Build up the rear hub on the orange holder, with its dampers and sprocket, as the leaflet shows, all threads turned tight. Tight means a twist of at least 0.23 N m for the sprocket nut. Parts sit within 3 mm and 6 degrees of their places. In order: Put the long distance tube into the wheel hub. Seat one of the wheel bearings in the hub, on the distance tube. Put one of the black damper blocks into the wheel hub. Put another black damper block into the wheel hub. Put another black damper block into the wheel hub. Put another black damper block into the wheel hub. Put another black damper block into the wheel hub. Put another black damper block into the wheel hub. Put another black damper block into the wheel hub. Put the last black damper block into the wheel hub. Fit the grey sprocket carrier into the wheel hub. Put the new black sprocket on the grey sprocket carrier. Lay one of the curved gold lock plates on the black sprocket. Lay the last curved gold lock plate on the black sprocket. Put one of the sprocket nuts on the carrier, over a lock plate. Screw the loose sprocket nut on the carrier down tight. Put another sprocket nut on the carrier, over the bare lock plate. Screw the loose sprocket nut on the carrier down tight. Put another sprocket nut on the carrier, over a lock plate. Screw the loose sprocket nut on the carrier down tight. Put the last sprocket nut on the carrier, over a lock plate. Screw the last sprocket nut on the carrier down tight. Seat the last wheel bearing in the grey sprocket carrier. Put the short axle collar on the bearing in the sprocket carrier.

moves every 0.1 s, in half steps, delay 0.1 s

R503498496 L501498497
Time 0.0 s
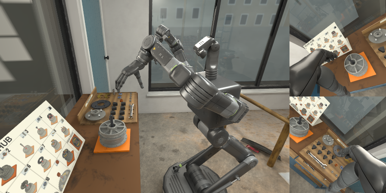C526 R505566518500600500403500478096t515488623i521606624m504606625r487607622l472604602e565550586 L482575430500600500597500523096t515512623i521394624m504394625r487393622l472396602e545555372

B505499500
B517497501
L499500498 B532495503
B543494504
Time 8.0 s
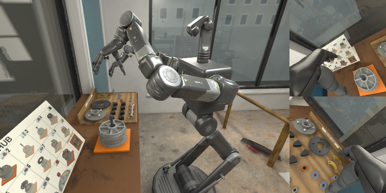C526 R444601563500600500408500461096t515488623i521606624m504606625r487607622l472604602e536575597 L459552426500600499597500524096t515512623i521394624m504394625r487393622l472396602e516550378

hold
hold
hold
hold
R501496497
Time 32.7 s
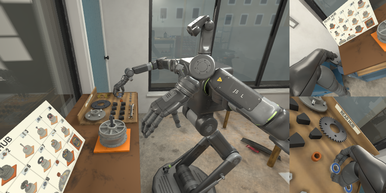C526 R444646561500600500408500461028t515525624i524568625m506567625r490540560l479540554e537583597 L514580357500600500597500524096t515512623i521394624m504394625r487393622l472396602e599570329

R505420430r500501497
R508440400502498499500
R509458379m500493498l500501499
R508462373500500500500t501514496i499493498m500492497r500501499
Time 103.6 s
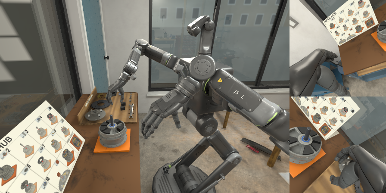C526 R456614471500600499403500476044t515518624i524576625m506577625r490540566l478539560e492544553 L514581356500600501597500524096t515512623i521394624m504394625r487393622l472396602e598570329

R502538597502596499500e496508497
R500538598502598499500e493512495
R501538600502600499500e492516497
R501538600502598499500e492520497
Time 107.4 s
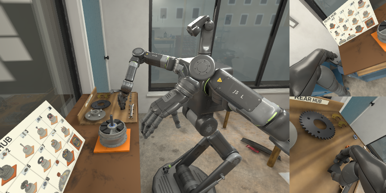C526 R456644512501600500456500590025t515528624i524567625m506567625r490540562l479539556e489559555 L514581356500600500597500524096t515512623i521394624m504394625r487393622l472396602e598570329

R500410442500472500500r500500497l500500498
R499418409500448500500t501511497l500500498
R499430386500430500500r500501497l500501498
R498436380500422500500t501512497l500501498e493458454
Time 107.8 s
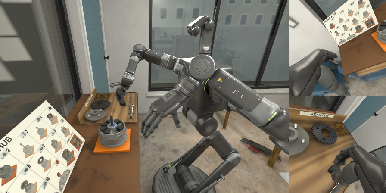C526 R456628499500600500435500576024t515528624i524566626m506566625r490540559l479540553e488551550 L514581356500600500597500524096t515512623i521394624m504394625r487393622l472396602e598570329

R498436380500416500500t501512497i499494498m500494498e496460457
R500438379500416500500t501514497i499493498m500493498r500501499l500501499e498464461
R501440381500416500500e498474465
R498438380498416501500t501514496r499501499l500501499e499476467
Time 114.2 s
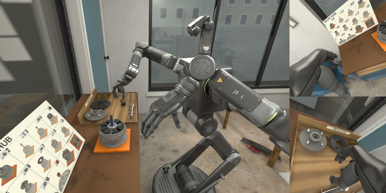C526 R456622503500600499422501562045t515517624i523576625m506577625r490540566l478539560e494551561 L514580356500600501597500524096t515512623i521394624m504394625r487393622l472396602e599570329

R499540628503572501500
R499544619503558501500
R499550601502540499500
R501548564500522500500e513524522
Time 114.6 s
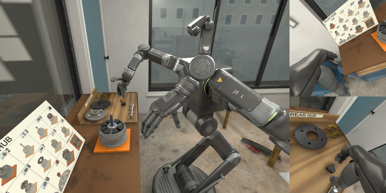C526 R455632526500600500453500588045t515517624i523576625m506577625r490540566l478539560e500558571 L514581356500600500597500524096t515512623i521394624m504394625r487393622l472396602e599570329

R500540527500510500500e500512504 Le500500500
R500522504
R500510500
hold
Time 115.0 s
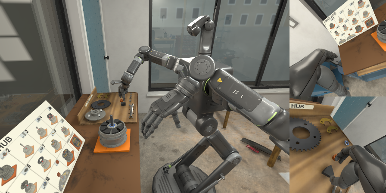C526 R455637530500600500457500590045t515517624i523576625m506577625r490540566l478539560e500559571 L514581356500600500597500524096t515512623i521394624m504394625r487393622l472396602e598570329

hold
hold
R499508498
R498518496
R499534498
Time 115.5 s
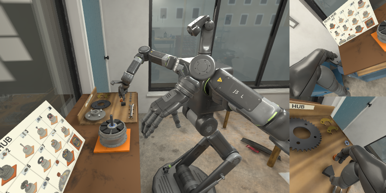C526 R455639529500600500457500590045t515517624i523576625m506577625r490540566l478539560e499560571 L514580356500600500597500524096t515512623i521394624m504394625r487393622l472396602e598570329

R500544500500498500500
R501542502e494530496 Le498500501
R500528500e498528501
R499514503 Le500500500
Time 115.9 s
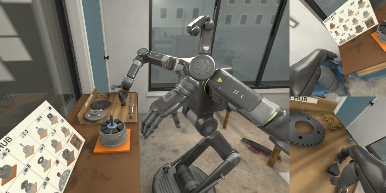C526 R455647529500600500456500590045t515517624i523576625m506577625r490540566l478539560e498565570 L514581356500600500597500524096t515512623i521394624m504394625r487393622l472396602e599570329

hold
R501502502
R499494498501500502500
R502498499
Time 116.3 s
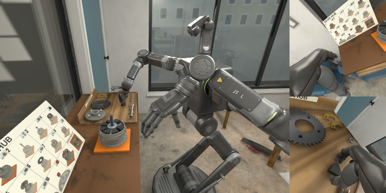C526 R455647529500600500456500590045t515517624i523576625m506577625r490540566l478539560e498566570 L514580356500600500597500524096t515512623i521394624m504394625r487393622l472396602e598570329

hold
R501500502
Rt500504500i500495500m500495500
hold
Rt500504500i500495500m500495500
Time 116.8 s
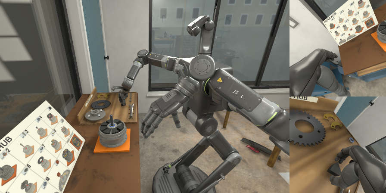C526 R455647529500600500456500590040t515519624i523574625m506574625r490540566l478539560e498566570 L514581356500600500597500524096t515512623i521394624m504394625r487393622l472396602e598570329

Rt500504500i500495500m500495500
Rt500504500i500495500m500495500
Rt500504500i500495500m500495500
Rt500504500i500495500m500495500
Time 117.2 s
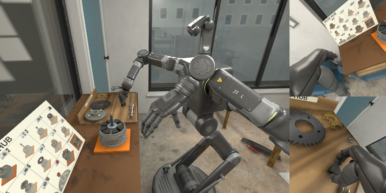C526 R455647529500600500456500590029t515523624i523568626m506568625r490540566l478539560e498566570 L514581356500600500597500524096t515512623i521394624m504394625r487393622l472396602e598570329

Rt500499500i500499500m500495500
Rt500503499i500498499m500499499
Rt501509498i499496498m500498498r500500498l501501498
Rt501512498i499495499m500498499r500500497
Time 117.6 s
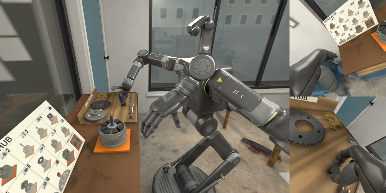C526 R455647529500600500456500590027t515523624i524566625m506565625r490540566l478539560e498566570 L514581356500600500597500524096t515512623i521394624m504394625r487393622l472396602e598570329

Rm500496499l501500497
R500490500r500500497l501500497
R500476500i499493498m500494498r500500497
R500454491500496500500t500510498r500500497l500500498e505476502 Le498500501
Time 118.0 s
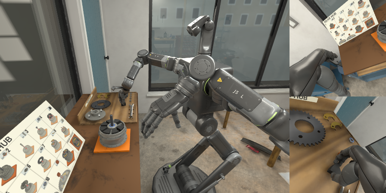C526 R455646529500600500456500590025t515526624i523566626m506566625r490540562l479539556e498566571 L514581356500600500597500524096t515512623i521394624m504394625r487393622l472396602e598570329

R499428476500486500500r500500497l500500498e504466500
R500420451500464500500t500511497l500500498e504464498
R500432428500436500500r500501497l500501498e503466496 Le498502501
R501452417500416500500t501512497l500501498e505472497
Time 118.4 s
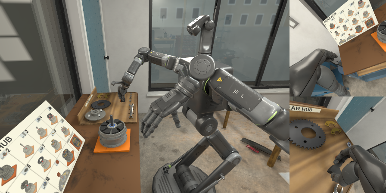C526 R455633523500600500442500582025t515526624i523565625m506565625r490540559l479540553e499559570 L514580356500600500597500524096t515512623i521394624m504394625r487393622l472396602e599569329

R501462417500410500500 Le496506500
R501466421500408500500t501513497m500494498r500501499l500501499
R499468422500408500500t501514497
R500470424499406498500r500501499l500501499
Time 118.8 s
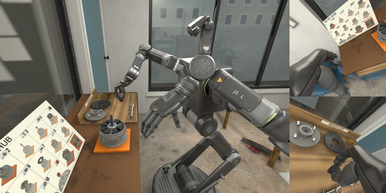C526 R455625506500600501405499532024t515526624i523565625m506565625r490541557l478541551e501555571 L514580356500600500597500524096t515512623i521394624m504394625r487393622l472396602e598570329

R500468424497408499500i499493499r500501499
R500468424497408499500i499493498
R499468422498408501500e500486496
R498468420498406501500e492480484
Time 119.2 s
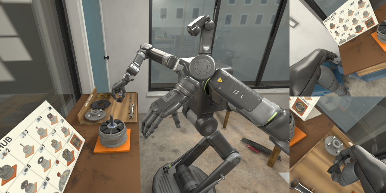C526 R455620490500600501405501469024t515526624i523565625m506565625r490542556l478542551e501554572 L514581356500600500597500524096t515512623i521394624m504394625r487393622l472396602e598570329

R499468422497408499500
R498468425497410499500
R498468425497410499500
R498468425497410499500
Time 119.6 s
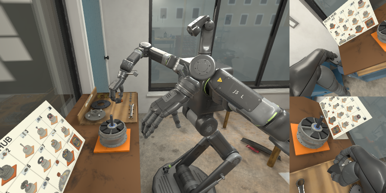C526 R456613475500600501443501418024t515526624i524565625m506565625r490542556l478542551e497552565 L514580356500600500597500524096t515512623i521394624m504394625r487393622l472396602e598570329

R497470423497410499500
R499470422497408499500
R505472421497406499500e447530399
R512474422498406501500e453518385
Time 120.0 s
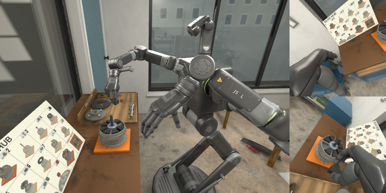C526 R455607459500600500502500400024t515526624i524565625m506565625r490542556l478542551e486558549 L514581356500600500597500524096t515512623i521394624m504394625r487393622l472396602e598570329

R523478421498406501500
R536490419500412500500
R549506415500424500500
R552532425500444500500e492522399
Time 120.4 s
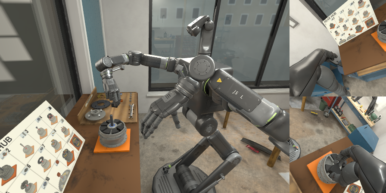C526 R461604442501600500561500420024t515526624i524565625m506565625r490542556l478542551e480562523 L514581356500600500597500524096t515512623i521394624m504394625r487393622l472396602e598570329

R538562452500470500500e495530442 Le503498501
R519576479e498536479
R507562496e499532498
R503540501e500522500
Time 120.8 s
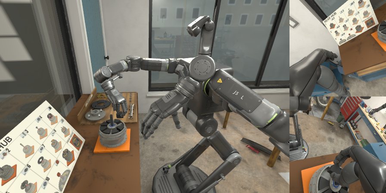C526 R467617433501600500575500434024t515526624i524565625m506565625r490542556l478542551e480568515 L514581356500600500597500524096t515512623i521394624m504394625r487393622l472396602e598570329

Re501506497
hold
R503498501
hold
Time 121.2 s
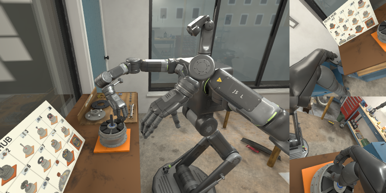C526 R467620432501600500575500433024t515526624i524565625m506565625r490542556l478542551e480569515 L514581356500600500597500524096t515512623i521394624m504394625r487393622l472396602e599569329

R500500504
R499508503498498501500
R500518500499496503500t502513496m499493497r499501500
R500526500
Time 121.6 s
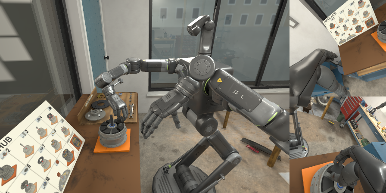C526 R467621433500600500575499434024t515526624i524565625m506565625r490542556l478542551e480570515 L514581356500600500597500524096t515512623i521394624m504394625r487393622l472396602e599570329

R501526502
R502518504
R502506504500498500500
R501498502
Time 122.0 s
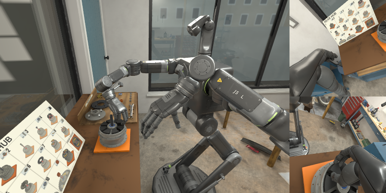C526 R467626432500600500576500435024t516526624i523565625m505564625r490543556l478542551e480572514 L514581356500600500597500524096t515512623i521394624m504394625r487393622l472396602e599570329

hold
hold
hold
Rt501511498i500495499m500495499
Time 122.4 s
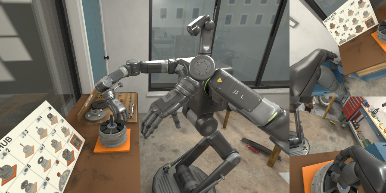C526 R467626432500600500576500435024t516526624i523565625m505564625r489543556l478542551e480572514 L514581356500600500597500524096t515512623i521394624m504394625r487393622l472396602e599570329

Rt500504499i500498499m500498499
Rt500499500i500501500m500501500
Rt500499500
Rt500499500i499502500m500502500
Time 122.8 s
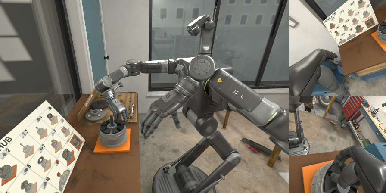C526 R467626432500600500576500435027t516524624i524566625m505566625r489543556l478542551e480572514 L514581356500600500597500524096t515512623i521394624m504394625r487393622l472396602e599570329

Rt500498500i500502500m500502500
Rt500495500i500506500m500506500r500499501l500500501
Rt500494500i500507500m500507500r500498503l500498504
Ri500505500m501507500r500499503l500499503
Rt499495501i500501500m501506501r500499506l501498505
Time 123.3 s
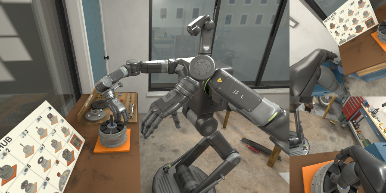C526 R467626432500600500576500435035t516522624i524573625m506571624r490542558l478540553e480572514 L514581356500600500597500524096t515512623i521394624m504394625r487393622l472396602e599570329

Rt499495501m501505501l501500503
Rt499495501r500500504l500500503
Rt499494501r500500502l500500502
Rr500500502
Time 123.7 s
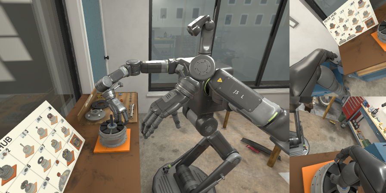C526 R467626432500600500576500435038t516521624i524573625m507575625r490541564l478540558e480572514 L514581356500600500597500524096t515512623i521394624m504394625r487393622l472396602e599570329

Rt499494500l501500501
Rt498493500m500501501l501500501
R500494504t498487500i500506500m500507501r500499501
R500478504t498479499i500512500m500514500
R496450506t499474499i500516500m500518500
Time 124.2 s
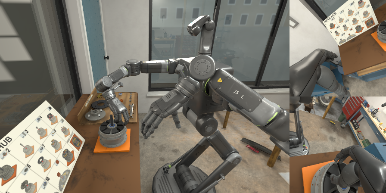C526 R467625432500600500576500435049t514514624i524576625m507579626r490540566l479540559e480572514 L514581356500600500597500524096t515512623i521394624m504394625r487393622l472396602e598570329

R493416508t501491500m500509500e503452501
R475406526500504500500t501501501m500502500
R446426554500514500500t501506501
R421460580499526498500
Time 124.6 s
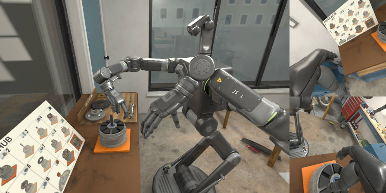C526 R463610435499600500575500434075t515500624i524590625m507591626r490540566l479540559e480564517 L514581356500600501597500524096t515512623i521394624m504394625r487393622l472396602e599569329

R406484594499536498500e500494554
R404502598500540500500e502498553
R405516597501544502500e505506554
R411530594500544500500e506514548
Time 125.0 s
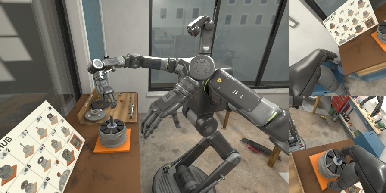C526 R445608454500600500556500417073t515503625i524590625m507591625r490540566l479540559e481564528 L513581356500600500597500524096t515512623i521394624m504394625r487393622l472396602e598570329

R414544592500544500500
R415554594500544500500
R417558593501544502500
R421564591501542502500
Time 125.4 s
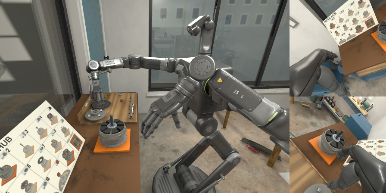C526 R427617472501600500529499404073t515503625i524590625m507591625r490540566l479540559e481569535 L514581356500600500597500524096t515512623i521394624m504394625r487393622l472396602e599570329

R427566582501536502500
R446562561500526500500
R470552533500516500500
R492534511
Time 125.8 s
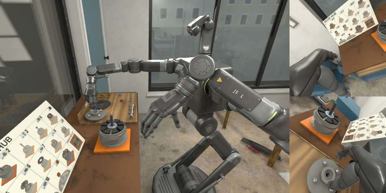C526 R414630486501600500506500400073t515503625i524590625m507591625r490540566l479540559e481577533 L513581356500600500597500524096t515512623i521394624m504394625r487393622l472396602e599570329

R500516500
R503502501
hold
hold
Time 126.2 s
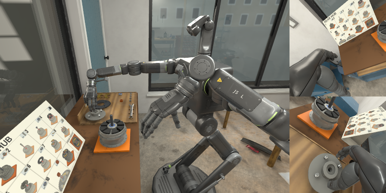C526 R413633486501600500505500400073t515503625i524590625m507591625r490540566l479540559e481578533 L514581356500600500597500524096t515512623i521394624m504394625r487393622l472396602e599569329

R504506498501500502500
R505516497
R506532499501498502500
R503542501e500516491
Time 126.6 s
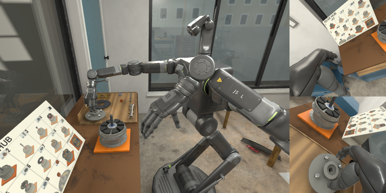C526 R414636486500600500505500400073t515503625i524590625m507591625r490540566l479540559e481580533 L513581356500600500597500524096t515512623i521394624m504394625r487393622l472396602e599569329

R503538501
R501526502
R501512502
hold
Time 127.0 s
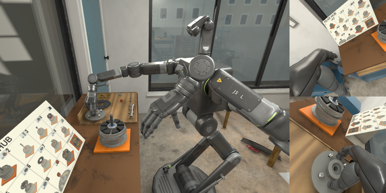C526 R414643486500600500506500400073t515503625i524590625m507591625r490540566l479540559e481582531 L513581356500600500597500524096t515512623i521394624m504394625r487393622l472396602e598570329

hold
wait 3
R503496501
hold
hold
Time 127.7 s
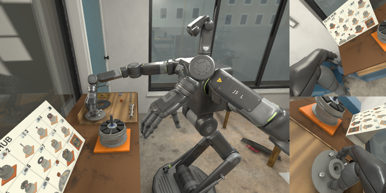C526 R414643486499600500506500400073t515503625i524590625m507591625r490540566l479540559e481582532 L513581356500600500597500524096t515512623i521394624m504394625r487393622l472396602e598570329

hold
Rt500503500i500495500m500495500
hold
Rt500503500i500495500m500495500
Rt500503500i500495500m500495500
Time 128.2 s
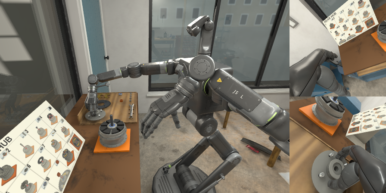C526 R414643486499600500506500400065t515506625i524585625m507586625r490540566l479540559e481582532 L513581356500600500597500524096t515512623i521394624m504394625r487393622l472396602e599570329

Rt500503500i500495500m500495500
Rt500503500i500495500m500495500
Rt500503500i500495500m500495500
Rt500503500i500495500m500498500
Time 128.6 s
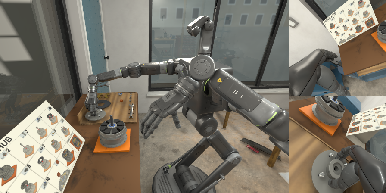C526 R414643486499600500506500400056t515509625i524579625m506580626r490540566l479540559e481582532 L514581356500600500597500524096t515512623i521394624m504394625r487393622l472396602e599570329

R502498504t500504500i500501500m500500499
Ri500501500m500501500
Rt500508499i500495499m500494499
Rt502526495i499483497m499484496r500501498l500500498
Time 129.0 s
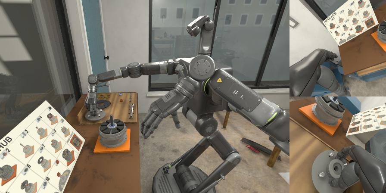C526 R414643486499600500506500400053t515512625i524580625m506581625r490540566l479540559e481582532 L513581356500600500597500524096t515512623i521394624m504394625r487393622l472396602e599570329

Rt503542487i498475494m499476492r500500497
Rt504546485i497474494m499475492l501500497
R501490502t504548483i497472493m499473491r500500497
R501476502r500500497l501501498
